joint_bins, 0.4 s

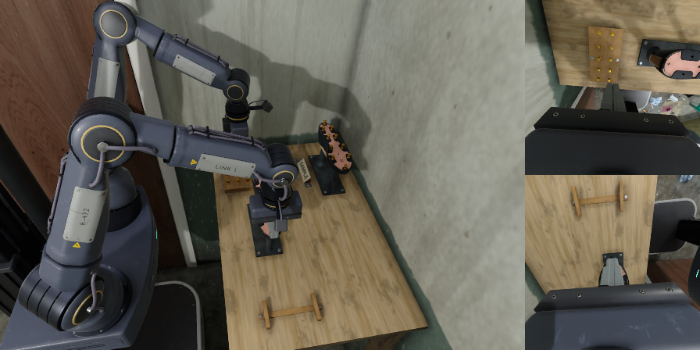R joints -53 46 -51 86 16 66 93, 493 -84 184, 0 0 -100, -100 0 0, 0. L joints -3 20 -2 101 -22 61 12, 446 247 172, -1 0 -100, 0 -100 0, 0. Torso joints 496. Base. Camera 379 -559 869, 12 70 -71, 99 -16 1

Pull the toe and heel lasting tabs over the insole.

130 128 129 134 128 121 125 1 107 160 134 94 129 139 152 1 128 128 128 128
